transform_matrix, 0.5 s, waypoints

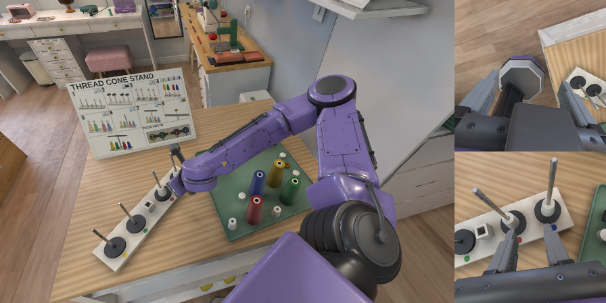R 487 -177 91, 62 8 -78, 13 -99 0, 41. L 426 278 228, 0 0 -100, 56 -83 0, 94. Base. Camera 108 -53 641, 50 -45 -74, -67 -74 0
right matrix: 0.777 0.131 0.615 0.487 0.102 -0.991 0.083 -0.177 0.621 -0.002 -0.784 0.091; gripper: 0.041
left matrix: 0.825 0.565 0.002 0.426 0.565 -0.825 0.003 0.278 0.003 -0.001 -1.000 0.228; gripper: 0.094
base: 0.000 0.000 0.000

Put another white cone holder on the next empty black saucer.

right matrix: 0.771 -0.202 0.605 0.477 -0.160 -0.979 -0.123 -0.239 0.617 -0.002 -0.787 0.073; gripper: 0.045
left matrix: 0.825 0.565 0.002 0.427 0.565 -0.825 0.003 0.278 0.004 -0.002 -1.000 0.228
